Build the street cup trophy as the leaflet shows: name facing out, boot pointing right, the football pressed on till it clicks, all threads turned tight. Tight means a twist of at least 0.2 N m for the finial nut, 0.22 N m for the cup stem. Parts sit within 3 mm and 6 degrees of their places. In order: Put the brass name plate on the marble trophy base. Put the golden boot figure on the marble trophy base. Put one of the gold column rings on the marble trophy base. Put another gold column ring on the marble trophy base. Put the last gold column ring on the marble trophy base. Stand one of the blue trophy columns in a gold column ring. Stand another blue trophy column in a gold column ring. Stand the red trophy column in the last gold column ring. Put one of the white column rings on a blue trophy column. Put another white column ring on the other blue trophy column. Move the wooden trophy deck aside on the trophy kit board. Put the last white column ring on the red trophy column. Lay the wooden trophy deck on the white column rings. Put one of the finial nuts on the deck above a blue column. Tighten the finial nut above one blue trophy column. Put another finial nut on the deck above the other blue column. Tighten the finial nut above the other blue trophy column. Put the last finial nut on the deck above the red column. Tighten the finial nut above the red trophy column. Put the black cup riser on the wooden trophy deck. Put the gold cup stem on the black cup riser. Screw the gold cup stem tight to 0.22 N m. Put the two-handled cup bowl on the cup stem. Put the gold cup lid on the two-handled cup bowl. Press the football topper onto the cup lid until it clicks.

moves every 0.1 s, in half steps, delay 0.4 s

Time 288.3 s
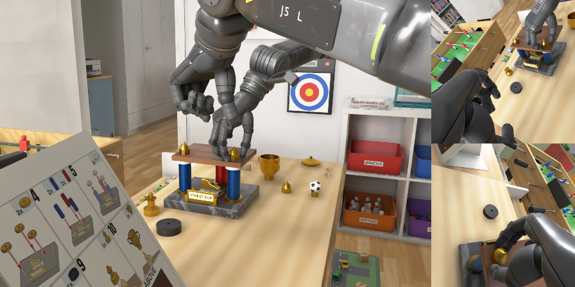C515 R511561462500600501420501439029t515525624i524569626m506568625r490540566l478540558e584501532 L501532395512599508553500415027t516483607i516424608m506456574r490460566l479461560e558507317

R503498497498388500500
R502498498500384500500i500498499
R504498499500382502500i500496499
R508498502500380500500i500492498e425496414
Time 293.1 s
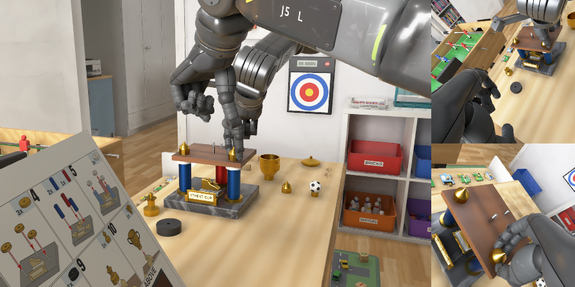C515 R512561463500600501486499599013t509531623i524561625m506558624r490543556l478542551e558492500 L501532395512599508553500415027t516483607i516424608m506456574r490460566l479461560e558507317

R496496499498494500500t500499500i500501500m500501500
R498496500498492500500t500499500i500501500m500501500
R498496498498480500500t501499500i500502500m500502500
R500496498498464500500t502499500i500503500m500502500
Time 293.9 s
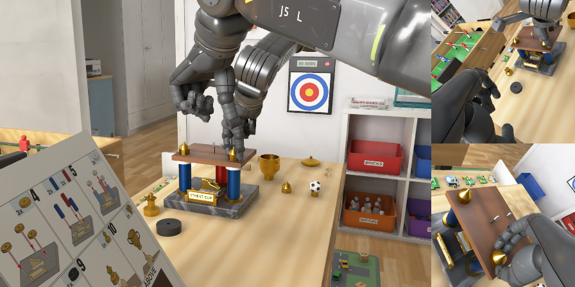C515 R511561463500600501476499597019t507527624i524563625m506561624r490543556l478542551e559492502 L501532395512599508553500415027t516483607i516424608m506456574r490460566l479461560e558507317

R502498498498398500500l500499504e563510575
R502498498500404500500r500501504l501499504
R502498500500436500500
R502498500500472500500r500500502
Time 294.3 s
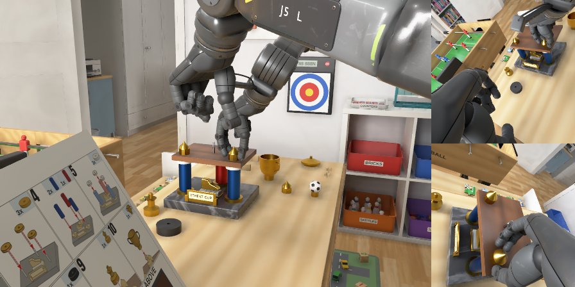C515 R511561463500600501427499569029t514524624i524568625m506568625r490540560l478540555e568492514 L501532395512599508553500415027t516483607i516424608m506456574r490460566l479461560e558507317

Rr500500502l500500501
hold
Rr500499501
R503498497t500504500i500496500m500496500
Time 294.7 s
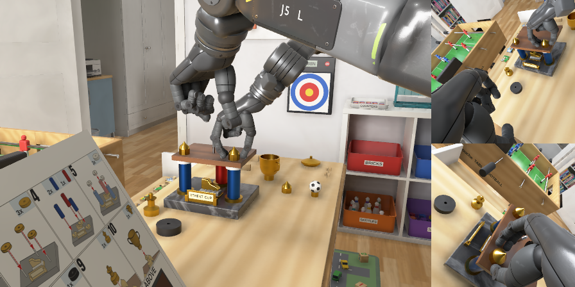C515 R511561463500600501403499522029t515525624i524568625m506569625r490541564l479539559e576495524 L501532395512599508553500415027t516483607i516424608m506456574r490460566l479461560e558507317

R503498495498504500500t500509500
R503498495496506499500t500503500i500496500m500496500
R501498496498508500500t501498500i500496500m500495500
R500498498500508500500i500496500
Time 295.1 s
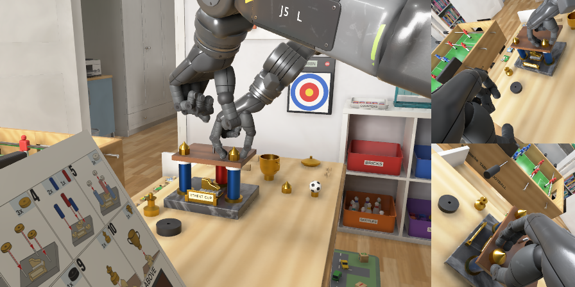C515 R511561463500600501402500522028t515525624i524568625m506569625r490540566l478539560e576495524 L501532395512599508553500415027t516483607i516424608m506456574r490460566l479461560e558507317

R500498498500510500500t502509498i499497499m500497499l501500499
R502498498500522500500t502517496i499495498m500496497r500500497l501500497
R502498498500544500500t501516497
R502496498500564500500t502516496i499494498m500495497r500500497e459480452
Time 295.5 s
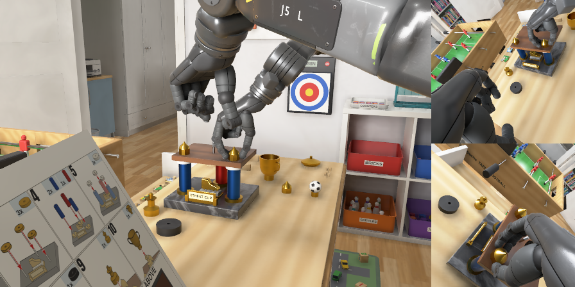C515 R511561462500600499404500526021t515526624i524563625m506563625r490540566l478539560e575495523 L501532395512599508553500415027t516483607i516424608m506456574r490460566l479461560e558507317

R500496500500572500500t503518495i498493498m499493497r500500497l501500497
R500496500502572498500t505520493i498492497m499490496
R502496500502572498500t506522492i498492497m499488495r500500497
R504496501500572498500t508524491i498492497m500487495r500500497l500500498
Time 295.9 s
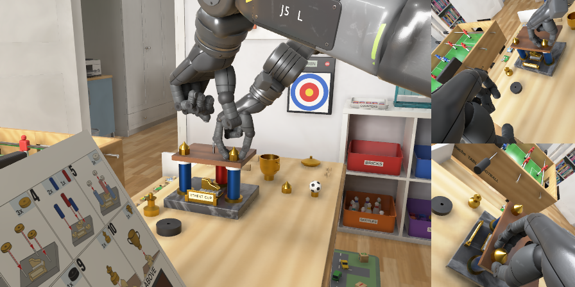C515 R511561462500600499410501544018t513529624i524562625m506563624r490540563l479539557e570493518 L501532395512599508553500415027t516483607i516424608m506456574r490460566l479461560e558507317

R503496503500572500500e466502450
R505496503500558500500t512523492i498492497r500501498l500501498
R506496501502534500500m499486494
R508496502500512498500
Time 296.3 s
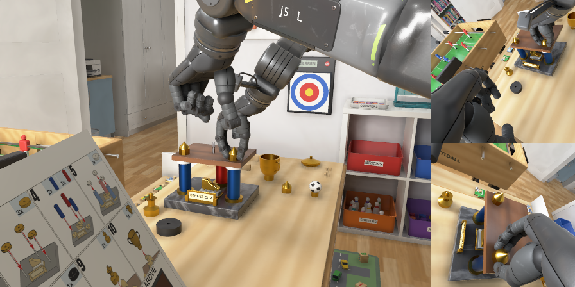C515 R511561462500600499446501584015t509531623i524560624m506564624r490540560l479539554e562492508 L501532395512599508553500415027t516483607i516424608m506456574r490460566l479461560e558507317

Rt515523492r499501499l500501499
hold
Rt512518494i498494498m499489495r500501499
R505496503t504506499i499498500m500496499r501500500
